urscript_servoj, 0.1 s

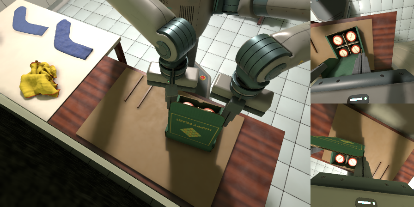R joints 137 0 -125 83 -41 71 61, 590 58 206, 8 -1 -100, -2 -100 1, 2. L joints 124 39 -106 96 113 -90 38, 615 227 207, 8 -1 -100, 28 96 1, 2. Torso joints 529. Camera 864 107 746, -44 -17 -88, -22 97 -7
servoj([2.3825, 0.0007, -2.1740, 1.4523, -0.7192, 1.2314, 1.0724]) # right
rq_move(252) # right
servoj([2.1572, 0.6763, -1.8482, 1.6738, 1.9636, -1.5731, 0.6609]) # left
rq_move(252) # left
set_torso([0.529])

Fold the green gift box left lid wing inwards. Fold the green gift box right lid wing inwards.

servoj([2.4572, -0.0325, -2.2153, 1.5534, -0.7421, 1.1113, 1.2721]) # right
rq_move(255) # right
servoj([2.1904, 0.7139, -1.8678, 1.7924, 1.9141, -1.4954, 0.8738]) # left
rq_move(255) # left
